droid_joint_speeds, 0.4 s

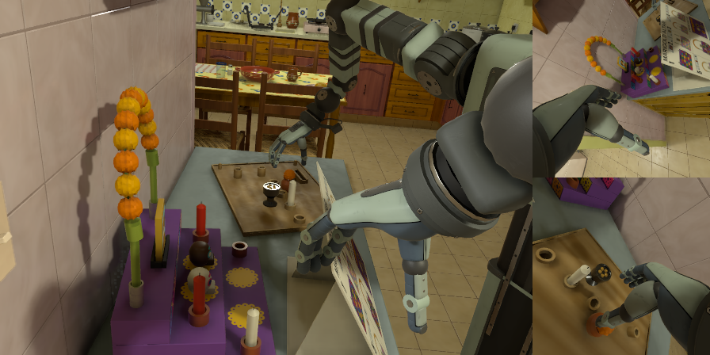R joints 140 68 -79 93 -67 0 -66, 178 -599 119, 1 0 -100, 99 -10 1, 75, tips 12 -5 104, 18 83 105, 3 83 105, -11 83 103. L joints 141 31 19 85 -2 -52 -78, 546 202 377, 0 0 -100, -28 96 0, 81, tips 13 10 103, 18 -89 104, 3 -89 105, -11 -90 102. Torso joints 821. Base. Camera 770 446 614, -41 -81 -41, -91 41 8

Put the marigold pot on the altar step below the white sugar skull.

[0.03, 0.30, -0.04, -0.48, 0.06, 0.00, 0.34, 0.07, 0.000, 0.000, 0.000, 0.000, 0.000, 0.000, 0.000, 0.000, 0.000, 0.000, 0.000, 0.000, -0.01, 0.00, 0.00, -0.01, 0.00, 0.00, 0.00, 0.00, 0.000, 0.000, 0.000, 0.000, 0.000, 0.000, 0.000, 0.000, 0.000, 0.000, 0.000, 0.000, 0.000, 0.000, 0.000, 0.000]
